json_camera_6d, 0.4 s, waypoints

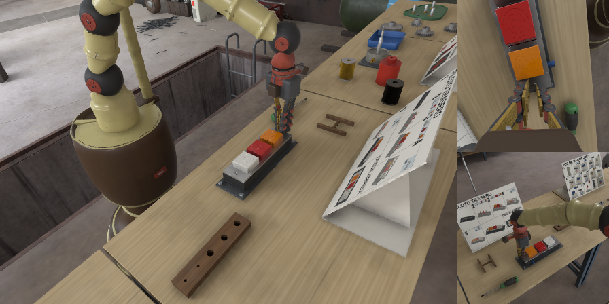R 168 -81 937, 9 76 65, -63 -46 63, 13. Base. Camera 628, -8 -76 -65
{"arm": {"position": [0.168, -0.081, 0.937], "rotation": [-0.772, 0.462, -0.436, -0.629, -0.461, 0.626], "gripper": 0.013}, "base": [0.000, 0.000, 0.000]}

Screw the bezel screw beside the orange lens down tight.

{"arm": {"position": [0.165, -0.081, 0.939], "rotation": [-0.420, 0.614, -0.668, -0.903, -0.210, 0.375], "gripper": 0.013}, "base": [0.000, 0.000, 0.000]}
